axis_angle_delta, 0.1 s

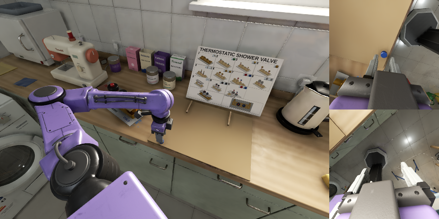R 354 -235 268, 0 0 -100, 0 -100 0, 94. L 344 341 59, 0 0 -100, -85 -52 0, 34. Base. Head 47 46. Camera 105 59 605, 47 51 -72, 74 -68 0

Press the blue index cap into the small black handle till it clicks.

right position: 0.0 0.0 0.0
left position: 0.0 0.0 -0.8
base: 0.0 0.0 0.0
